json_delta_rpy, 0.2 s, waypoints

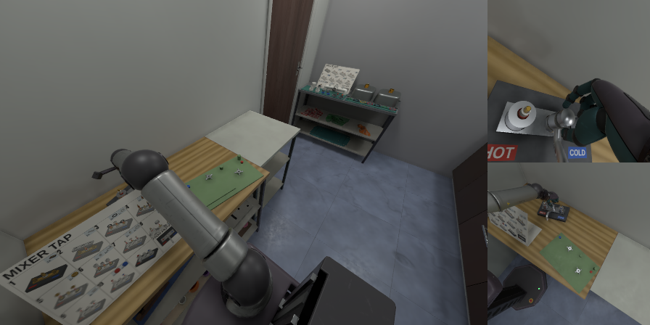R 793 20 109, 1 0 -100, 100 -4 1, 17, tips 6 25 125, 23 70 125, 6 45 69, -10 42 62, -22 41 56. Base. Camera -4 90 756, 46 -56 -68, -77 -64 0

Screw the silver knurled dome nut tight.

{"arm": {"position": {"x": 0.2, "y": 0.0, "z": -0.7}, "grip": 0.06, "thumb": {"thumb_x": -9.0, "thumb_y": 9.0, "thumb_z": -1.0}, "index": {"index_x": 9.0, "index_y": -8.0, "index_z": -1.0}, "middle": {"middle_x": 0.0, "middle_y": 0.0, "middle_z": -0.8}, "ring": {"ring_x": 0.0, "ring_y": 0.0, "ring_z": -0.8}, "little": {"little_x": 0.2, "little_y": 0.0, "little_z": 0.1}}, "base": {"forward": 0.0, "left": 0.1, "turn_left": 0.0}}
